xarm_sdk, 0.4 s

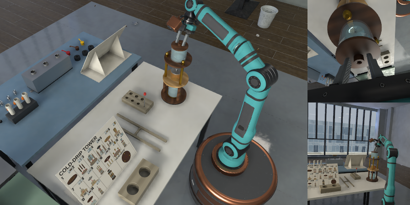R 613 -81 469, 4 40 -91, -99 12 0, 38. Base. Camera 39 1045 1340, 37 -55 -75, -82 -58 2
arm.set_servo_cartesian([613.1, -81.2, 468.7, 179.9, 24.0, -96.7])
arm.set_gripper_position(294)
base.move(0.0, 0.0, 0.0)

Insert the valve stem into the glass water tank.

arm.set_servo_cartesian([613.7, -79.3, 481.3, 179.9, 24.0, -96.7])
